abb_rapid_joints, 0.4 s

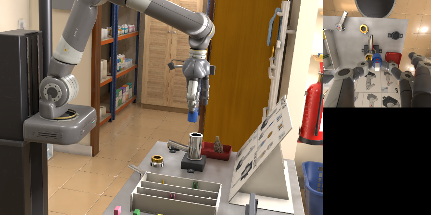R joints 2 13 1 97 -24 83 -109, 569 -9 219, 0 0 -100, 10 99 0, 21, tips 0 -23 175, 30 94 176, 0 21 178, -30 95 176. Torso joints 724. Camera 648 -1448 604, -13 95 -27, 99 15 6
MoveAbsJ [1.9,13.4,0.9,97.2,-23.6,82.5,-108.9], vmax, fine, tool0;
g_MoveTo 21.0;
Set_thumb [0.0,-23.2,175.3];
Set_index [30.3,94.0,176.2];
Set_middle [0.0,21.1,177.6];
Set_ring [-30.3,94.7,176.3];
Set_torso [723.8];

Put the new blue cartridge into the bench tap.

MoveAbsJ [4.5,17.3,-0.3,95.5,-22.5,79.5,-111.4], vmax, fine, tool0;
g_MoveTo 6.0;
Set_thumb [0.0,-15.8,172.7];
Set_index [30.3,94.1,176.1];
Set_middle [0.0,9.5,173.8];
Set_ring [-30.3,94.9,176.0];
